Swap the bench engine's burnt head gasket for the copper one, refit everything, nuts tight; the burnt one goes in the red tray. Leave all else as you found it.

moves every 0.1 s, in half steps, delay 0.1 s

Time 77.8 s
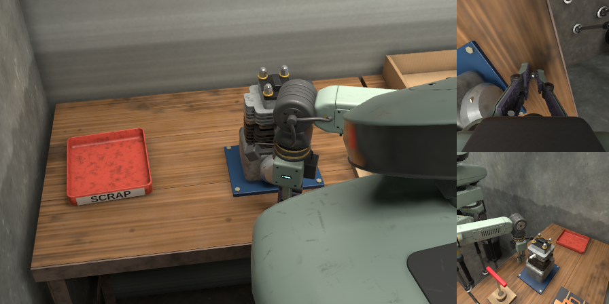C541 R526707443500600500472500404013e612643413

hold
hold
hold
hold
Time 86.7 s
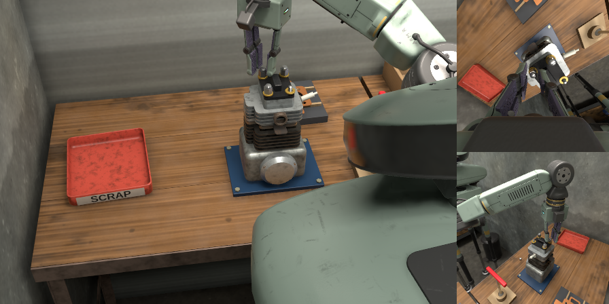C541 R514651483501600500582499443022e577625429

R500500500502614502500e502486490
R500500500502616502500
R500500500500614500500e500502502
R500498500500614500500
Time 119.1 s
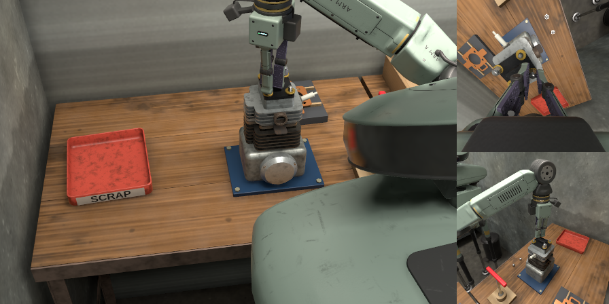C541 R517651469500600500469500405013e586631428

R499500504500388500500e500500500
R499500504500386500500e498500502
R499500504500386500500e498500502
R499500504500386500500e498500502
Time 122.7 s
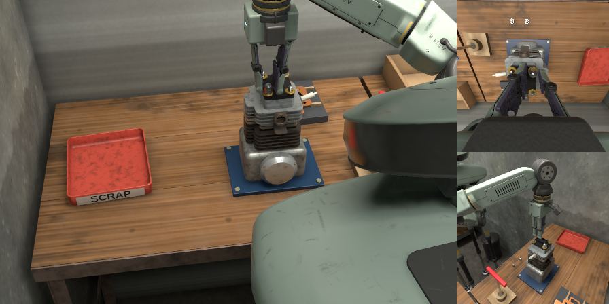C541 R516651469500600500400500496022e586621422

R498500500500614500500e500500500
R498500500500612500500e500502502
R498500500500612500500e500498498
R498502500500604500500e500498500
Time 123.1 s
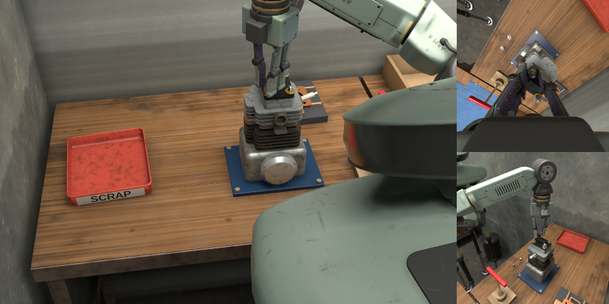C541 R516651469500600500431500572022e586622422

R498502500500596500487e500498500
R500502500500560500500
hold
R500500500500482500500
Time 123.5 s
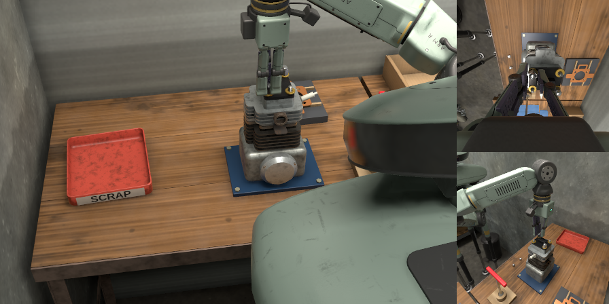C541 R516651469500600500488500599015e586621421

R500500500500450500500
R500500500500420500500
R500500498500398500494e498540526
R500498498500388500500
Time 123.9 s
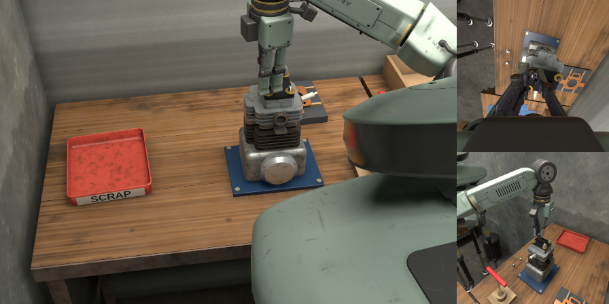C541 R516651469500600500457500590014e586624423

R500498498500384500500
R502498500500386500500e497522514
R502500500500388500500e501508504
R502500500500386500500e502500498
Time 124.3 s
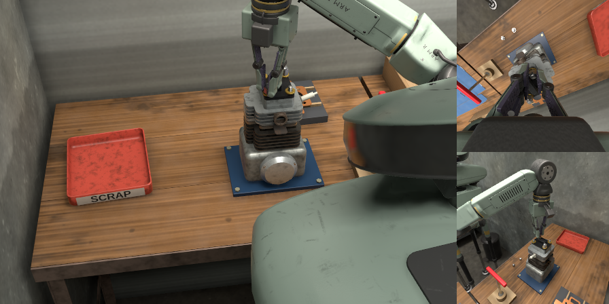C541 R516651469500600500404500530014e586631428

R502500500500386500500e502498498
R502500500500386500500e502500498
R502500502500388500500e500500500
R502500502500386500500e500500500
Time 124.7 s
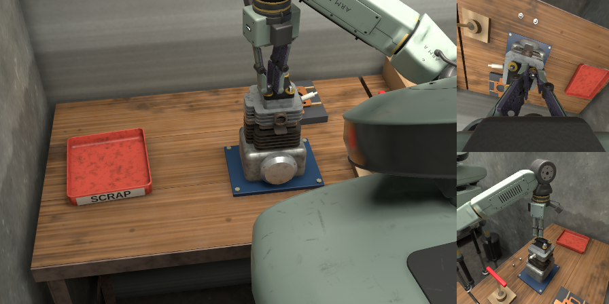C541 R516651469500600500414500449014e586631428

R502500502500386500500e500498500
R500500502500386500500e500498498
R500500502500386500500e498500500
R500500502500388500500e498500502
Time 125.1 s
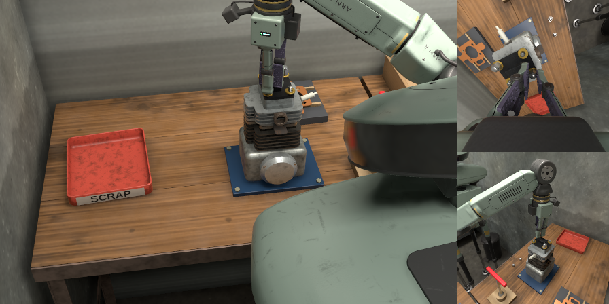C541 R517651469500600500480500402014e586631428

R500500502500384500500e500500502
R500500502500386500500e500500500
R498500502500388500500e498500500
R498500502500388500500e498500500
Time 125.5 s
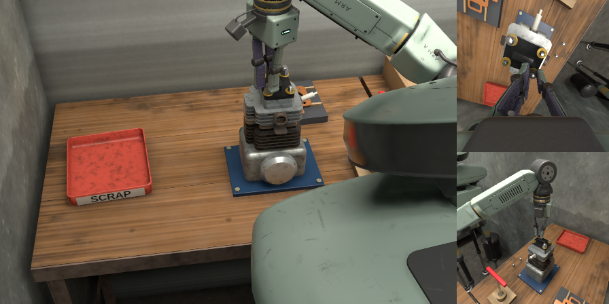C541 R517651469500600500560500420014e586631428

R498500502500386500500e500500500
R498500502500386500500e500500500
R498500500500384500500e500500500
R498500500500386500500e500500500
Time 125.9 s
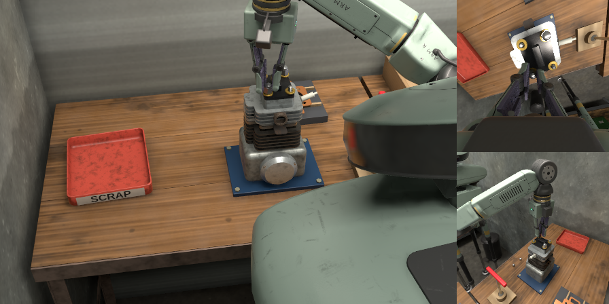C541 R516651470500600500599500489014e585631428

R498500500500394500500e500500500
R498500500500434500500
R500500500500476500500
hold
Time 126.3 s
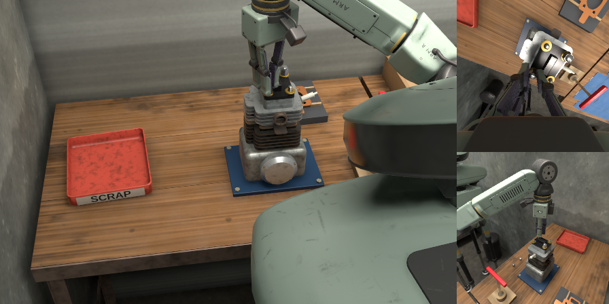C541 R516651469500600500583500556014e585631428

R500500500
R500500500500502500510
R500500500500504500507
R500500500500510500500
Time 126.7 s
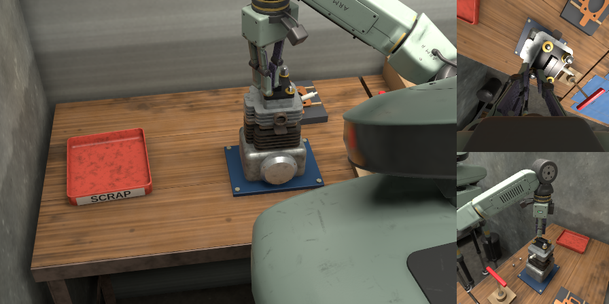C541 R516651469500600500582500557014e585631429

R500500500500530500500
R500500500500554500500
R502500498500582500500
R502500498500602500500e508464473
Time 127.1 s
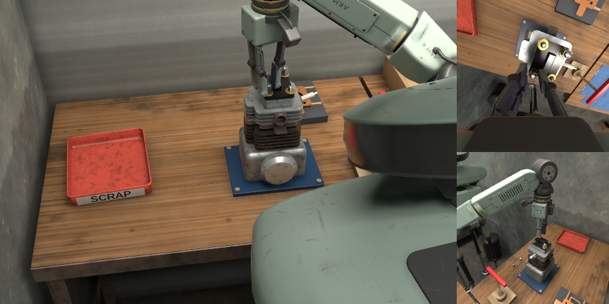C541 R516651469500600500593500538021e585629427

R502500498500612500500
R500500498502614500500
R500500500502616500500e503484486
R498498500500614502500e500500500
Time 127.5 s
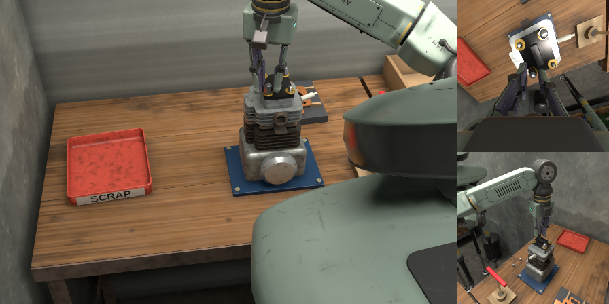C541 R516651469501600500593500462021e586622422

R500500500500614502500e500502500
R500500500500612500500e500502502
R500500500500612500500e500500500
R500500500500614500500e500500500
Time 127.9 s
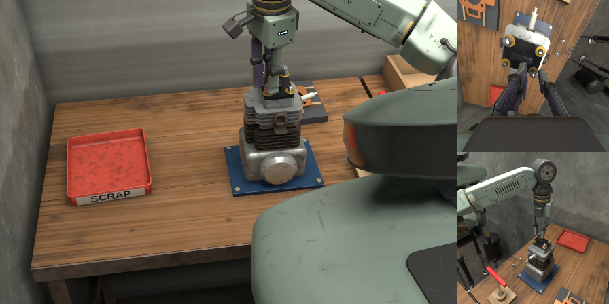C541 R516651469500600500533500406021e586621422

R500500500500616500500e502502500
R500500500500612500500e500498498
R500500500500614500500e502502500
R500500500500612500500e502500498
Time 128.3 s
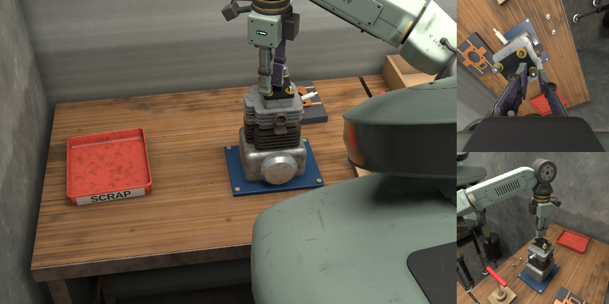C541 R516651469500600500452500412021e586621422

R500500500500614500500e502502500
R500500500500614500500e500504500
R500500500500614500500e500498498
R500500500500612500500e500502500
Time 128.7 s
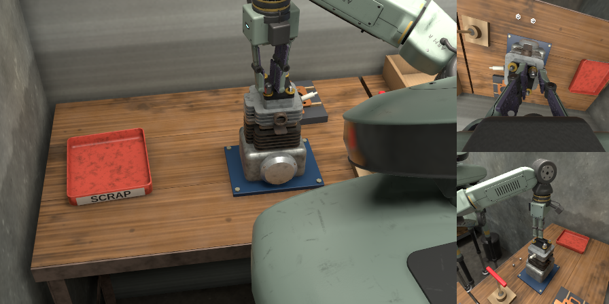C541 R516651469500600500403500476021e586622422

R500500500500614500500e502500498
R498502500500612500500e500500500
R498500500500614500500e500500502
R498500500500612500500e498498500
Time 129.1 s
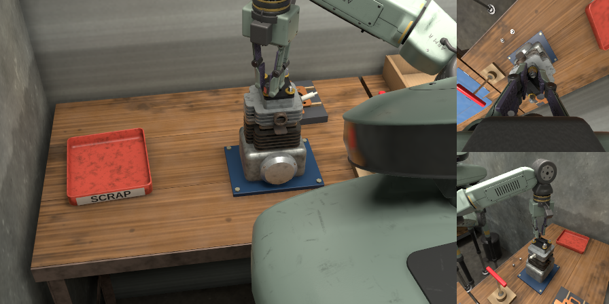C541 R516651469500600500417500556021e586621422

R498500500500606500500e499504504
R498500500500594500488e500500500
R500502500500560500500
R500500500
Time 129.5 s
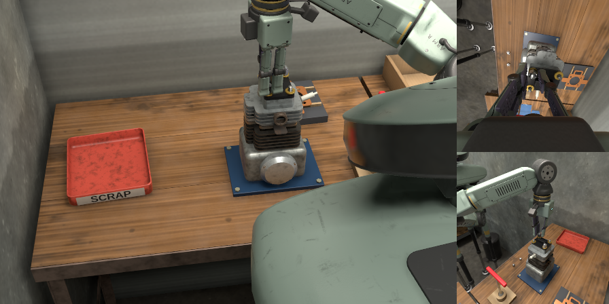C541 R516651469500600500479500598020e586621422

R500500500500482500500
R500498500500448500500
R500498500500418500500
R500498498500398500494
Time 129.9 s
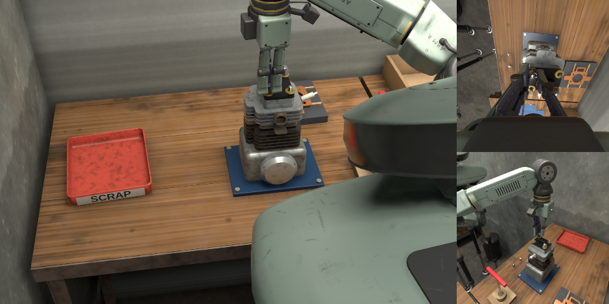C541 R516651469500600500473500596014e586622422

R500498498500390500500e498540526
R500498498500386500500
R502498498500388500500e497524514
R502498500500386500500e499508504
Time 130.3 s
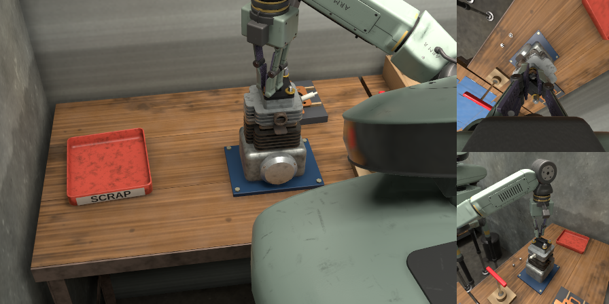C541 R516651469500600500413500549014e586630428

R502498500500386500500e502500498
R502498500500384500500e502498498
R502498500500386500500e502500498
R502498500500388500500e500498498
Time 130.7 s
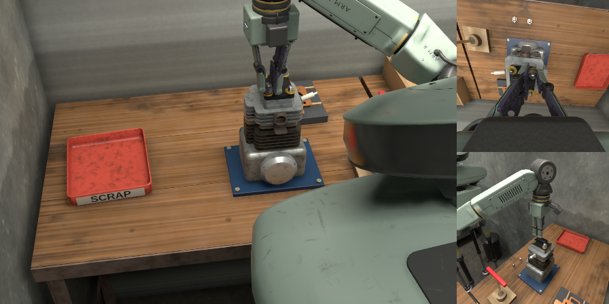C541 R516651469500600500405500467014e586631428

R502498502500386500500e500498498
R502498502500388500500e500498500
R500498502500386500500e500500500
R500498502500386500500e498500500
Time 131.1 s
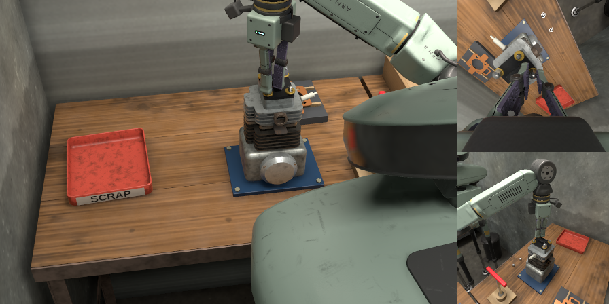C541 R517651469500600500460500408014e586631428

R500498502500386500500e498498500
R500498502500388500500e500498500
R500498502500386500500e500498500
R500498502500386500500e498500500
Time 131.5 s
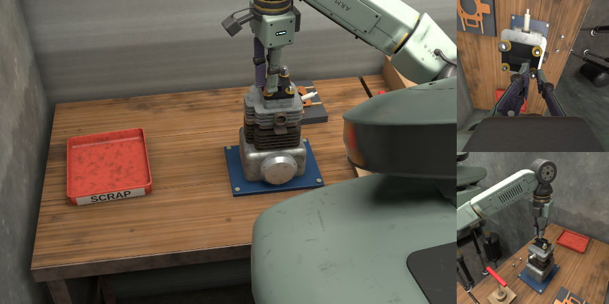C541 R517651469500600500541500409014e586631428

R498498502500386500500e498500500
R498498502500388500500e498500502
R498498502500386500500e498500502
R498498502500386500500e498500500
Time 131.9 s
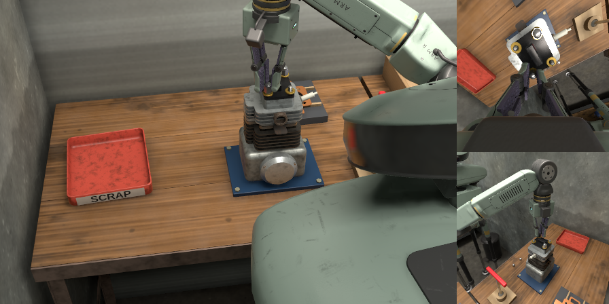C541 R516651469500600500595500469014e585631428

R498498500500386500500e498498500
R498498500500394500500e500498500
R498498500500430500500
R500498500500476500500
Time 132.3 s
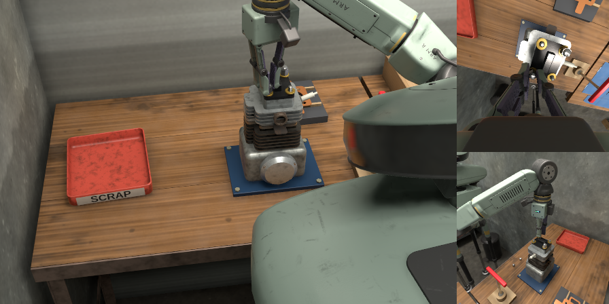C541 R516651469500600500588500548014e585631428

hold
hold
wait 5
R500496500500502500510
R500498500500510500507
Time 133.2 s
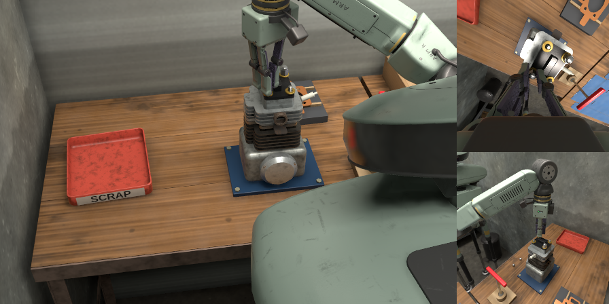C541 R516651469500600500582500557014e585631429

R500498500500530500500
R500500500500556500500
R502500498500582500500e507470479
R502500498500602500500
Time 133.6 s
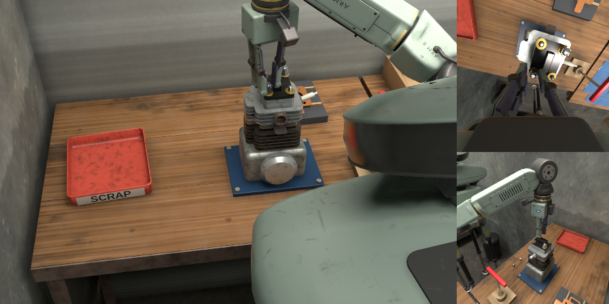C541 R516650469500600500595500530021e585629427

R502500498500610500500
R500502498500612500500
R500500500502614500500e501482486
R498498500502614500500e500498498
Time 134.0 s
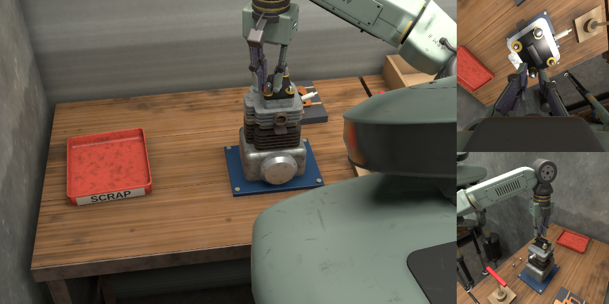C541 R516650469501600500588499452021e586621422

R500500500500612502500e500500498
R500502500500614502500e502502500
R500500500500614500500e500500500
R500500500500612500500e500500500
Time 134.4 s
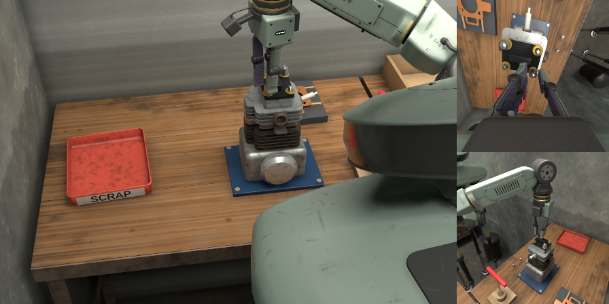C541 R516650469500600500523500403021e586621421

R500500500500612500500e500502500
R500500500500614500500e500498498
R500500500500612500500e500502502
R500500500500612500500e502500498
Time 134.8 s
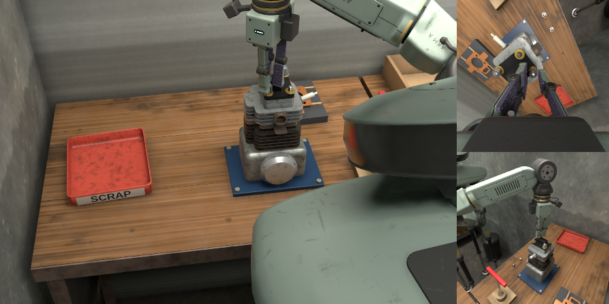C541 R516650469500600500443500418021e586621421

R500500500500612500500e502502500
R500500500500614500500e501508504
R500500500500614500500e500500498
R500500500500614500500e500498498
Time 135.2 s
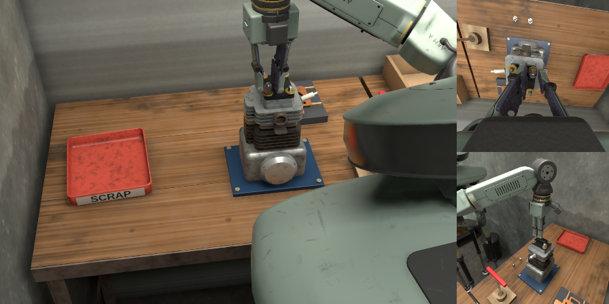C541 R516651469500600500401500486021e586621422

R500498500500614500500e502504502
R498500500500612500500e500502500
R498502500500614500500e500504502
R498500500500614500500e499494496
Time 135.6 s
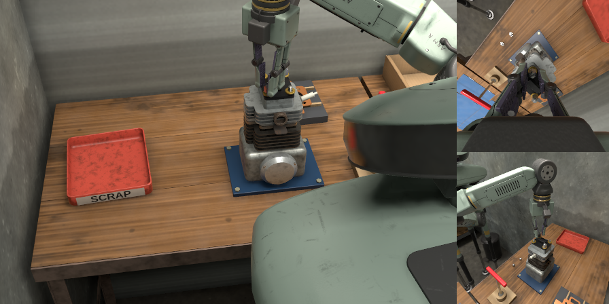C541 R516650469500600500423500563021e586621422

R498500500500608500500e500500500
R498500500500596500488e498496498
R500500500500562500500
R500500500
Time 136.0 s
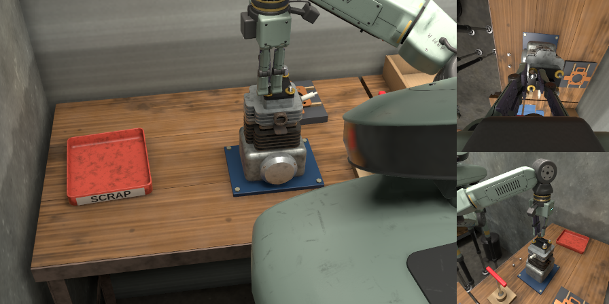C541 R516651469500600500485500599017e586621422

R500500500500482500500
R500500500500448500500
R500500500500418500494
R500500498500398500500
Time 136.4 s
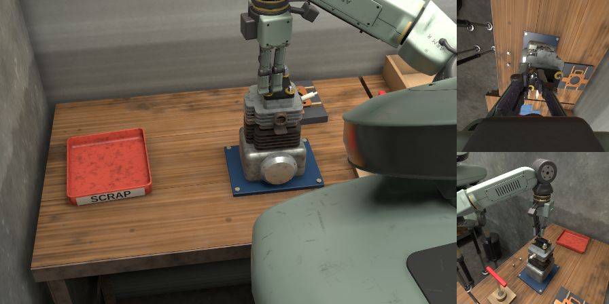C541 R516651469500600500466500594014e586622422

R500498498500388500500e498540528
R500498498500386500500
R500498500500388500500e497524516
R502498500500388500500e499508504
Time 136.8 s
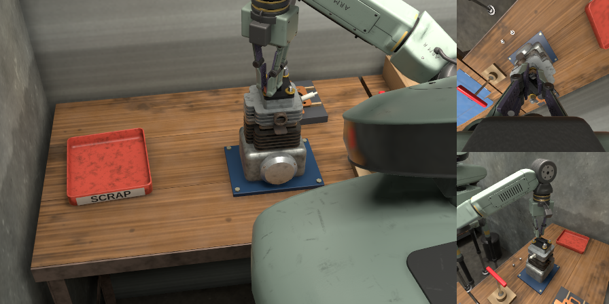C541 R516651469500600500408500539014e586629427

R502500500500386500500e502502500
R502500500500388500500e502500498
R502500500500388500500e500498498
R502500500500386500500e500498498
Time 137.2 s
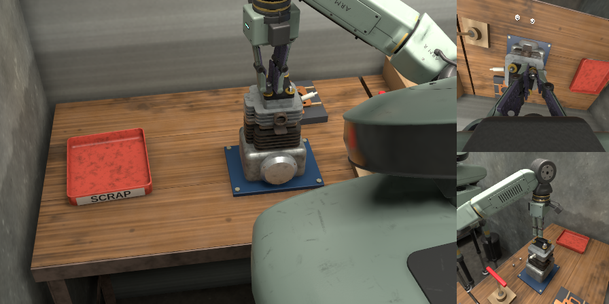C541 R516650469500600500409500458014e586631428

R502500502500388500500e500498500
R502500502500388500500e500500500
R500500502500388500500e500500500
R500498502500384500500e498498500
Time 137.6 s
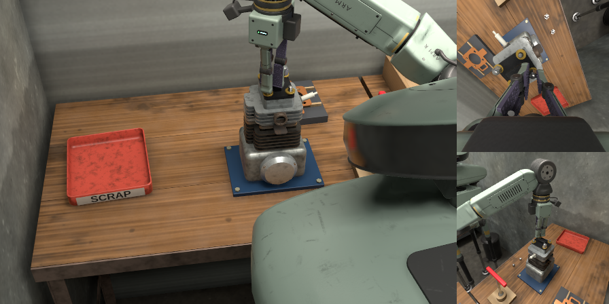C541 R517650469500600500470500405014e586631428

R500498502500388500500e498498500
R500498502500388500500e498500502
R500498502500384500500e498500502
R500498502500386500500e498498502
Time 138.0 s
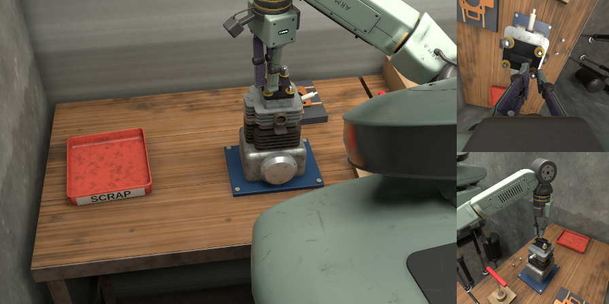C541 R517650469500600500551500414014e586631428

R498500502500390500500e498498500
R498500502500388500500e498498500
R498500502500388500500e498500502
R498500502500386500500e500500500
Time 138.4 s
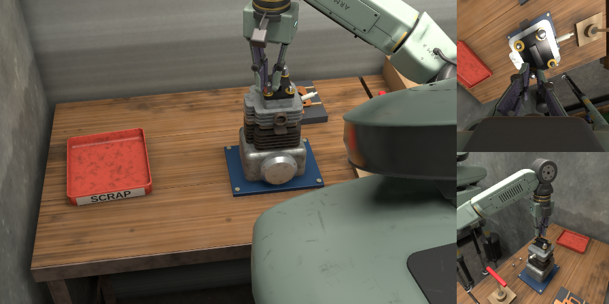C541 R516650469500600500598500478014e585630428

R498500500500384500500e500500500
R498500500500394500500e498500502
R498500500500432500500
R500500500500474500500
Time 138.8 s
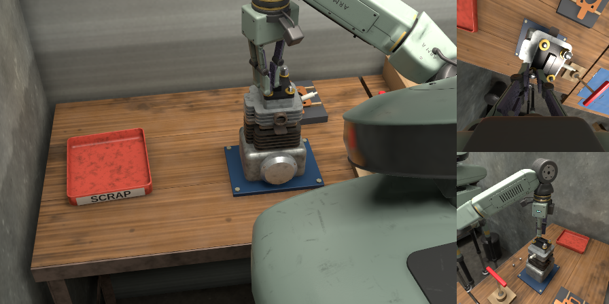C541 R516650469500600500585500553014e585630428

hold
hold
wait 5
R500502500500504500510
R500502500500510500507
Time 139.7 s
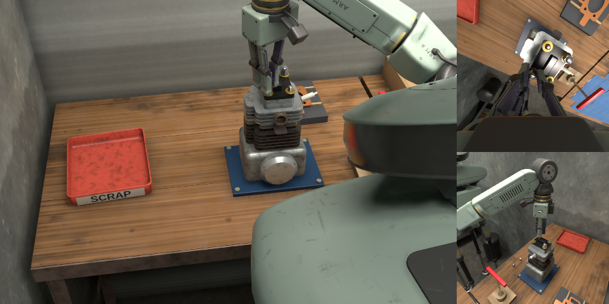C541 R516650469500600500582500558014e585631428

R500500500500530500500
R500500500500556500500
R502500498500582500500
R502500498500602500500e508462471
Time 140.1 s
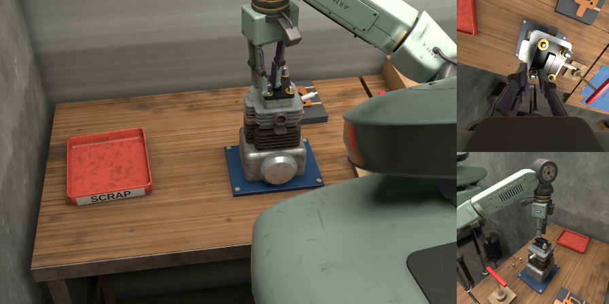C541 R516651469500600500593500538021e585629427

R500500498500610500500
R500500498502612500500
R500500500502612500500e503486488
R500500500500614500500e500502502
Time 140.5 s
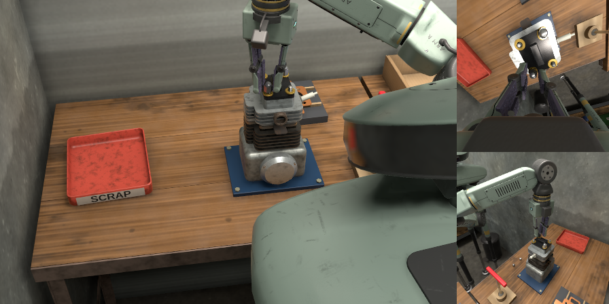C541 R516651469500600500592500462021e586621422

R500500500500612502500e500500500
R500500500500614502500e502502500
R500500500500614500500e500500500
R500502500500614500500e500500502
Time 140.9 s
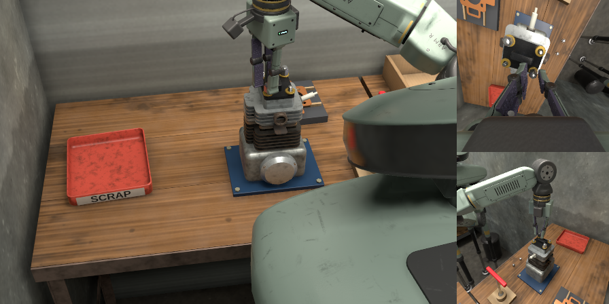C541 R516650469500600500534500406021e586621421

R500500500500614500500e500502502
R500500500500614500500e500498498
R500500500500614500500e500502500
R500500500500614500500e500500498
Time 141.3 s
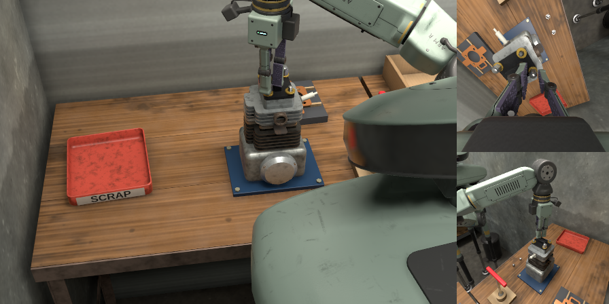C541 R516651469500600500453500412021e586621421

R500500500500612500500e500500500
R500500500500612500500e502502500
R500500500500614500500e500498498
R500500500500616500500e502502500
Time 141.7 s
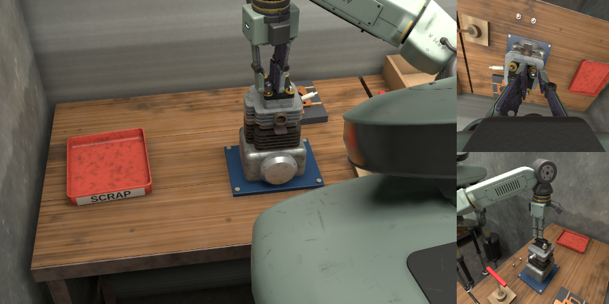C541 R516651469500600500403500475021e586621422

R500500500500614500500e500500498
R498500500500610500500e500502500
R498500500500614500500e501508506
R498500500500612500500e500498500
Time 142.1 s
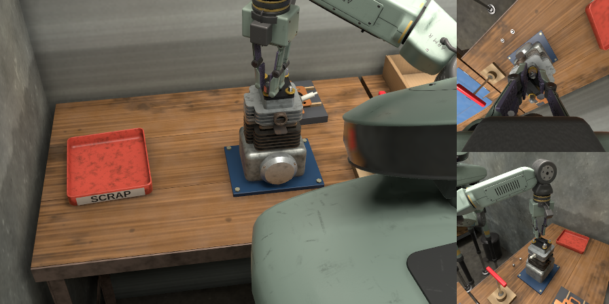C541 R516651469500600500417500556021e586621421

R498502500500606500500e500500500
R498500500500596500487e498496498
R500500502500562500500
R500500500500526500500
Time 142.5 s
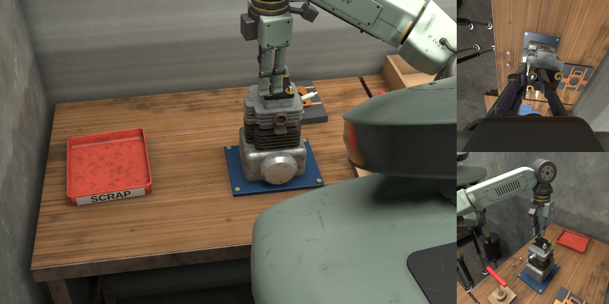C541 R516651469500600500479500598020e586621422

R500500500500494500500
R500500500500470500500
R500498500500434500500
R500498498500406500500
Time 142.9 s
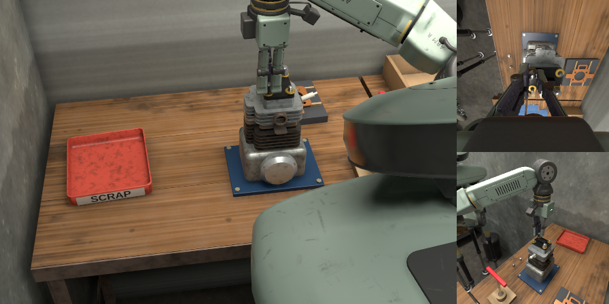C541 R516651469500600500480500598014e586621422

R500498498500390500500
R500498498500388500500e496542528
R500498498500386500500
R502498500500388500500e497518512
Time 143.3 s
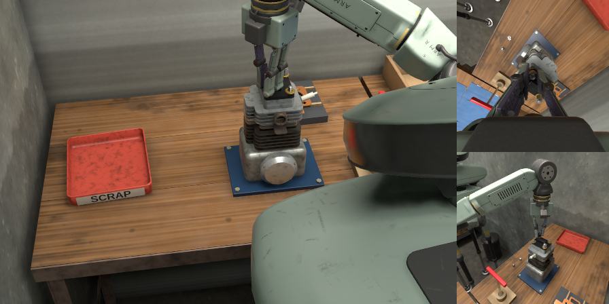C541 R516651469501600500419500559014e586628427

R502498500500390500500e502500498
R502496500500390500500e503496497
R502496500500388500500e500498498
R502496500500388500500e500498498
